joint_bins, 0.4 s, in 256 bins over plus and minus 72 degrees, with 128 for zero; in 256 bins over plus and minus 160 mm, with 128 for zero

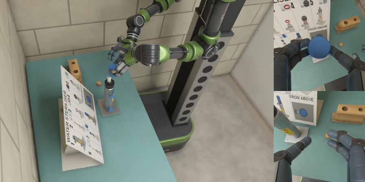R joints -34 -17 104 42 -42 70, 433 38 203, 68 20 -71, 28 -96 0, 31, tips 0 -25 145, 12 24 147, -12 24 147. L joints 18 -12 123 53 -101 53, 471 202 325, 61 -18 -77, -33 -94 -4, 33, tips 0 25 144, 12 -25 146, -12 -25 147. Torso joints 809. Camera 675 982 1174, -25 -58 -78, -96 25 12

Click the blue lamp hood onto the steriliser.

128 128 128 128 128 128 63 128 128 128 128 128 128 128 128 128 126 128 121 127 134 124 38 128 128 128 128 128 128 128 128 128 128
